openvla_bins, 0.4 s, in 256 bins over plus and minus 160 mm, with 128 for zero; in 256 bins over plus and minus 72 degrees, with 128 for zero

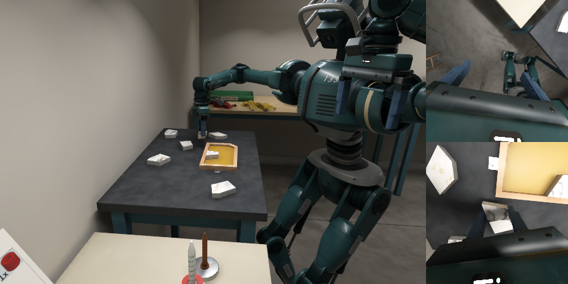R -49 -47 1223, 0 94 34, 23 33 -91, 48. L 310 -55 559, -1 94 34, -37 -32 87, 110. Base. Camera 444, 1 -94 -34

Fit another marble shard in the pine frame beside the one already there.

150 144 86 128 66 106 106 128 128 128 128 128 128 255 128 128 128
